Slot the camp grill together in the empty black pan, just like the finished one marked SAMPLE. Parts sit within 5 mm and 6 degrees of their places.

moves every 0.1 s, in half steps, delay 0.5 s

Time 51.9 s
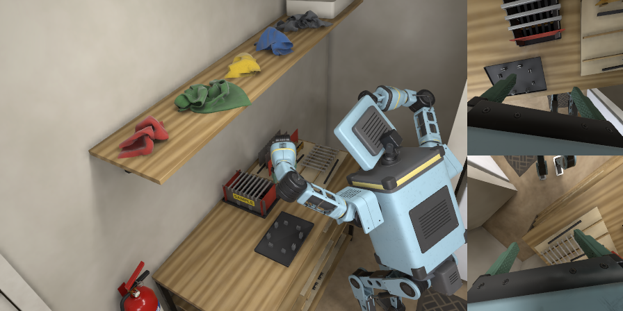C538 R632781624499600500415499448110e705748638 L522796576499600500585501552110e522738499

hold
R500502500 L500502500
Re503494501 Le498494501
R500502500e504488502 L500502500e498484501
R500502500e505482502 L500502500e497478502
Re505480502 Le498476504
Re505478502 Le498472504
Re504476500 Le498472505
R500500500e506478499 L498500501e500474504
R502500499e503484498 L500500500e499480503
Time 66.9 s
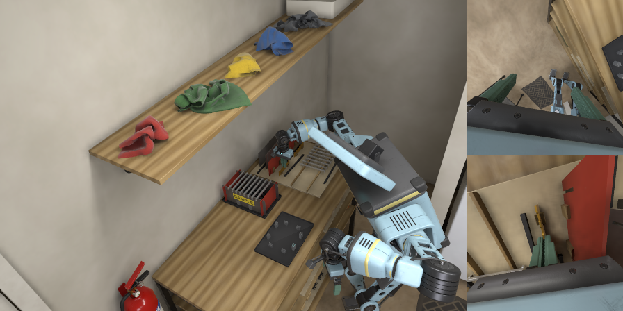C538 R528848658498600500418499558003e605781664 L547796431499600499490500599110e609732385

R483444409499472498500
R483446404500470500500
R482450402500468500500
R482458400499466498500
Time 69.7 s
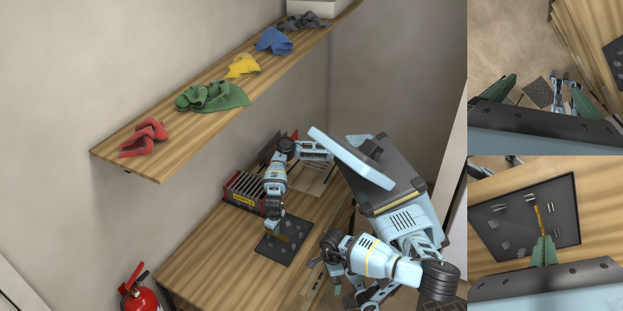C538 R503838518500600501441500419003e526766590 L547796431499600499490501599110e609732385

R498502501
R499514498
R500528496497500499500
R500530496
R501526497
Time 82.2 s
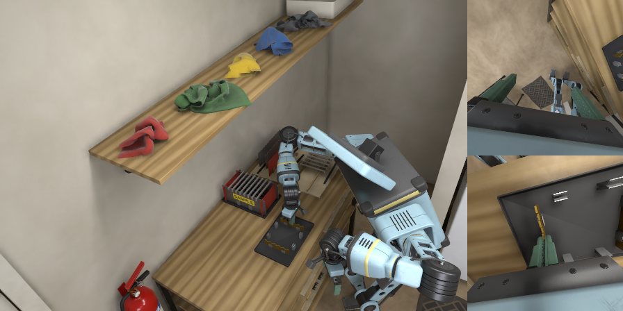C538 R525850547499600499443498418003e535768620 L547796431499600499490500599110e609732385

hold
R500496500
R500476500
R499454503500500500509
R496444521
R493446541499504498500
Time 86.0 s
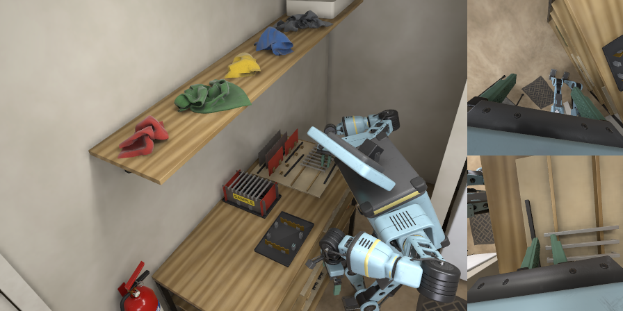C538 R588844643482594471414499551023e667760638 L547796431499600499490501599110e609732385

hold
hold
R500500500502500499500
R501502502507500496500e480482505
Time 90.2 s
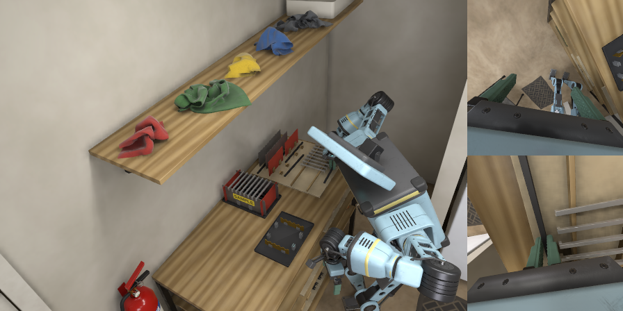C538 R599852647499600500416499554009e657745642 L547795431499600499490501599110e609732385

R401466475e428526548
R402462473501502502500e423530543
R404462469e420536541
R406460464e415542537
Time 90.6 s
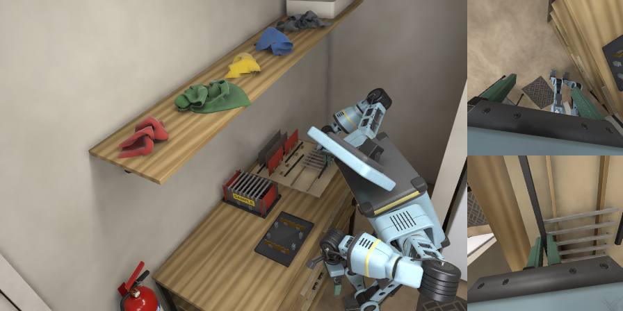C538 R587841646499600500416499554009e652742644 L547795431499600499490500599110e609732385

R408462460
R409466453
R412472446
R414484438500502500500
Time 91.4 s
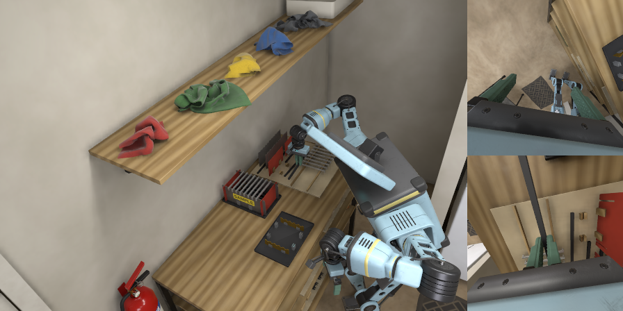C538 R545824631499600500416499555009e615758662 L547796431499600499490501599110e609732385

R456498401e394552447
R469502396e407542445
R478508395e416514444
R487520395e427502447
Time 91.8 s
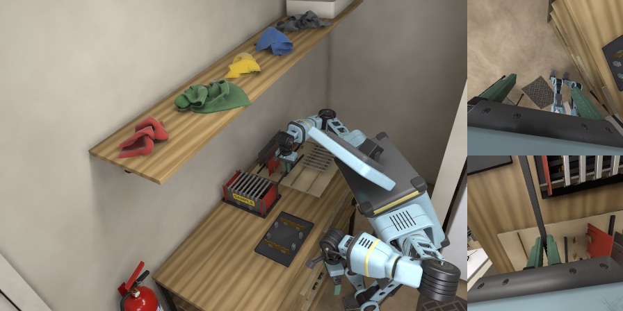C538 R525822613500600500417500556009e583781660 L546796431499600499490501599110e609732385

R495528397498502501500e435506445
R503534400e441508444
R508538401e445516439
R513538401e450524432
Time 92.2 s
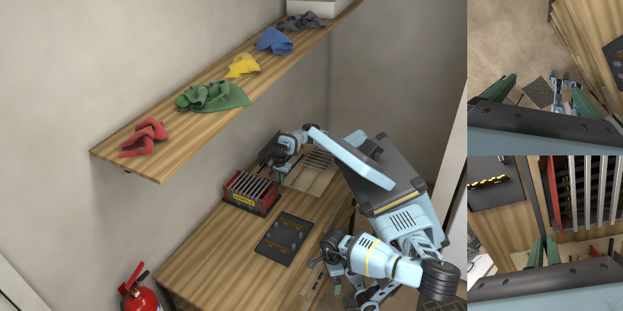C538 R517822591499600500417499556009e561790648 L546795431499600499490501599110e609732385

R519538400
R524536399
R526534403498502501500e458512425
R528530404e460502426
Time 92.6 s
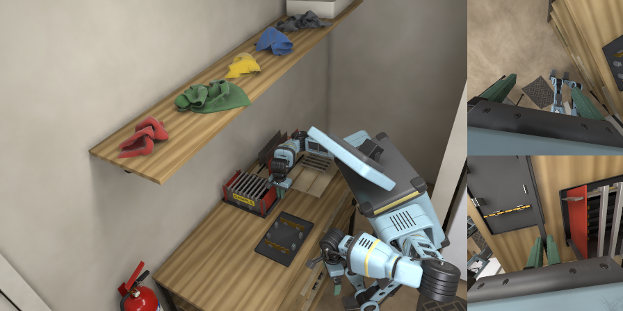C538 R515828571499600500418499557009e550791639 L547796431499600499490501599110e609732385

R528524415e471510429
R523520434e483514441
R516514459
R506504483
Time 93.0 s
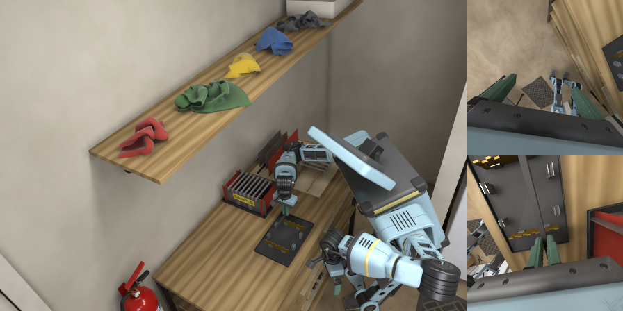C538 R520838546499600500418499557009e537797618 L547796431499600499490501599110e608732385

R502500496
hold
hold
R501510502
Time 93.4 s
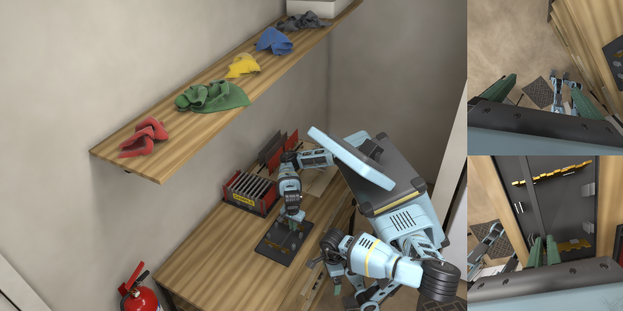C538 R525843530499600500419499558009e533799607 L547796431499600499490500599110e609732385

R503520501499500498500
R501524502
R500520500
R500510500
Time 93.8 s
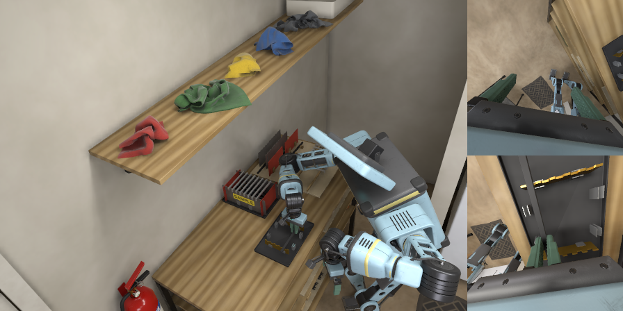C538 R526844528499600500419499558009e532800605 L547796431499600499490501599110e609732385

hold
hold
R500502500500500500510
R500502500500500500506
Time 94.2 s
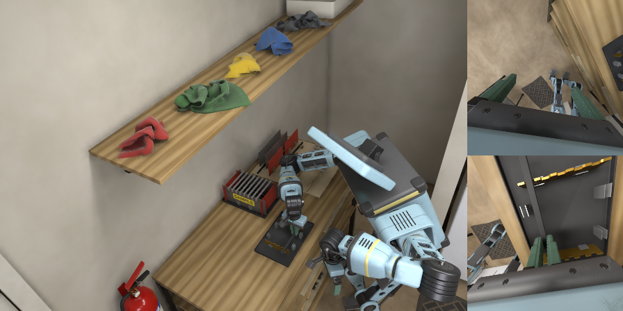C538 R526848528500600499419500558009e533801606 L547796431499600499490500599110e609732385

hold
hold
R500488500
R500466500
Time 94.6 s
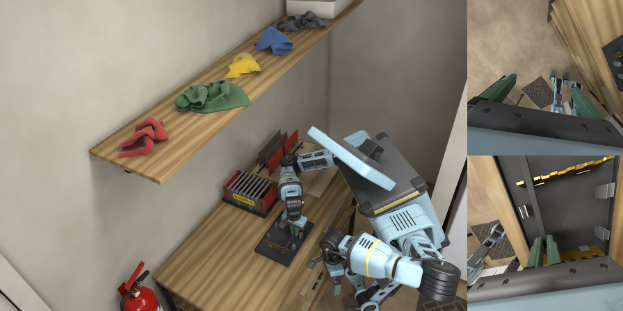C538 R526849528500600499419500558010e533802606 L547796431499600499490500599110e609732385

R500452509500500500508
R503456521
R505470545
R509488573
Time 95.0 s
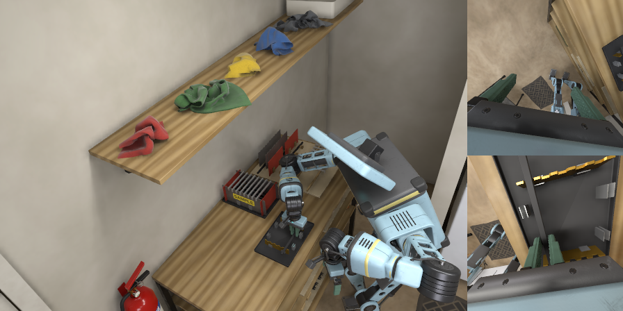C538 R526849528500600499419500558015e533802606 L547796431499600499490500599110e609732385

R512500594500502500500
R512506603
R512506603
R511506602500502500500
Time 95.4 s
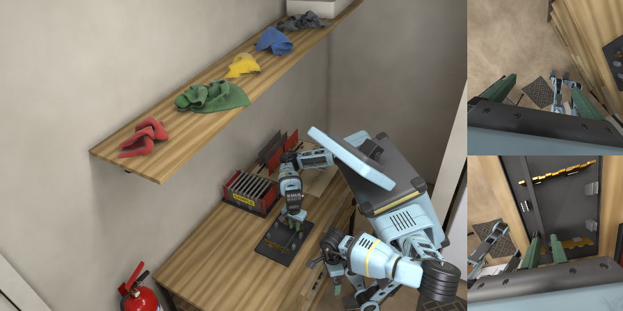C538 R527839534500600499419500558023e534797610 L547796431499600500490500599110e609732385

R512506603
R512504603
R512504603502502499500e585462574
R512506603
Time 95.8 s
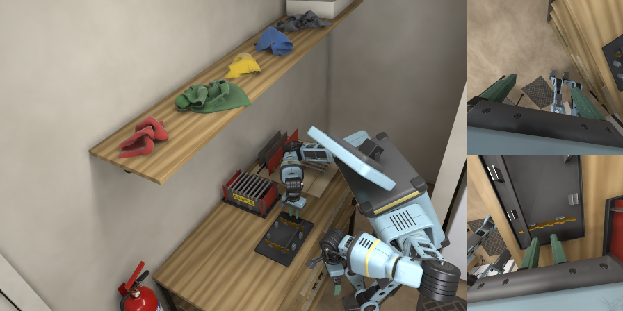C538 R529840553499600499419500559023e541796626 L547796431499600500490500599110e609732385

R511506604
R511504604
R512504603500502500500
R511506602
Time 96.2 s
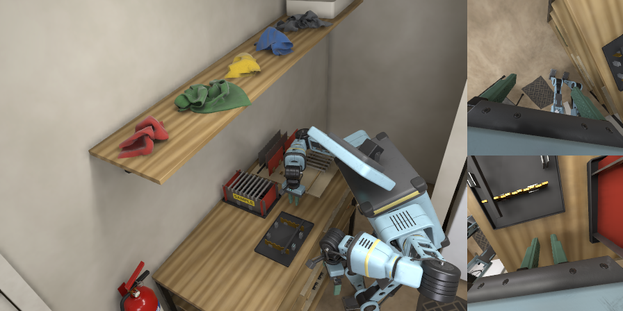C538 R532841578499600499420500560023e564789650 L547796431499600500490500599110e609732385

R510506603503502501500
R511504604
R512504603500502500500
R512506603
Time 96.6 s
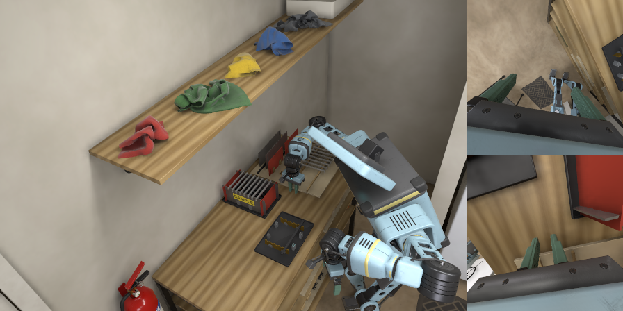C538 R535842602499600499421500561023e585780661 L547796431499600500490500599110e609732385

R511506602e553478500
R511504602502502499500
R511506602
R510510600
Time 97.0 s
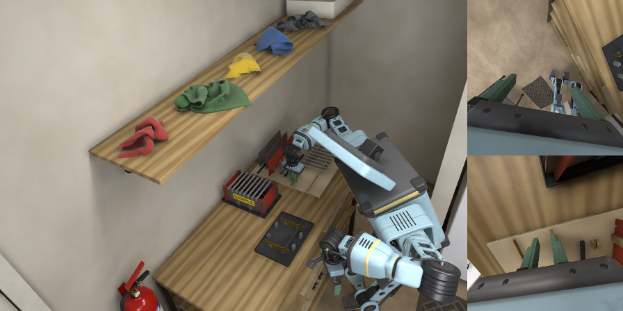C538 R537843622499600500421499562023e599773664 L547796431499600500490500599110e609732385

R509512585
R507514561
R505512536501502502500
R502506515
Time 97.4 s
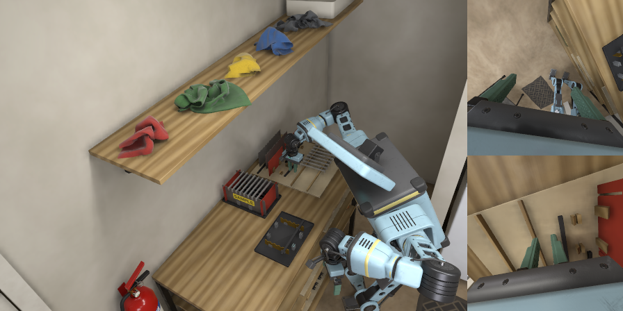C538 R540845647499600500422499563023e613766664 L547796431499600499490500599110e609732385

hold
hold
R497514495499498498500
R496528493499496498500
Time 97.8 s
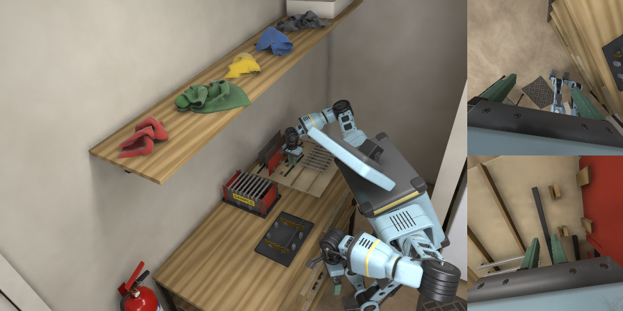C538 R541847661499600500422499563023e614765663 L547796431499600499490500599110e609732385

R497532495
R499526498
R499516498
hold
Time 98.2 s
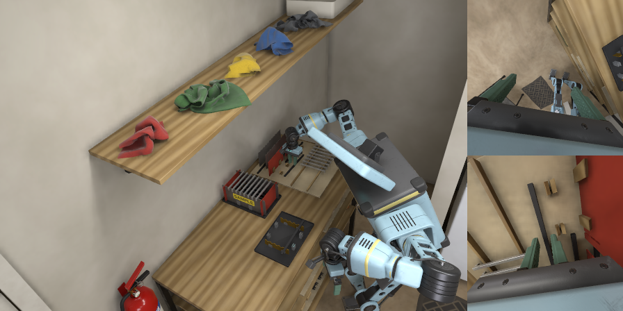C538 R541848662498600500422498563023e615764663 L547796431499600499490500599110e609732385

hold
R501500502500500500477
hold
hold
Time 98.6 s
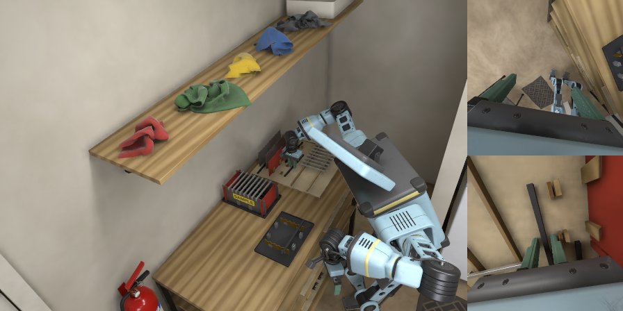C538 R541854661499600500421499562023e612766664 L547796431499600499490500599110e609732385

hold
hold
hold
R500476500e512502500
R498450497
